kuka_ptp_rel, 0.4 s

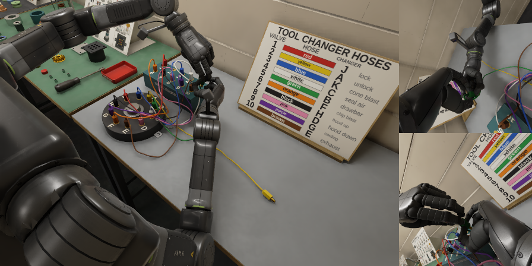R joints 23 10 -28 102 26 -25 85, 553 31 162, 31 95 0, 95 -31 0, 3, tips 20 33 106, 19 58 108, 7 45 63, -10 43 56, -22 42 51. L joints 88 26 -75 78 107 -68 -66, 542 21 199, 33 -10 -94, 31 95 0, 28, tips 15 -25 125, 23 -67 125, 7 -68 125, -10 -40 66, -21 -39 60. Torso joints 314. Base. Camera 17 -406 645, 53 43 -73, 64 -77 0

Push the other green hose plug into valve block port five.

R: GRIP(0.0)
R: SET_thumb({thumb_x -0.7, thumb_y 1.8, thumb_z -1.6})
L: PTP_REL {A1 -0.81, A2 -0.27, A3 -0.08, A4 -0.47, A5 -0.43, A6 0.45, A7 -0.61}
L: GRIP(25.8)
L: SET_thumb({thumb_x -0.3, thumb_y -1.3, thumb_z -0.9})
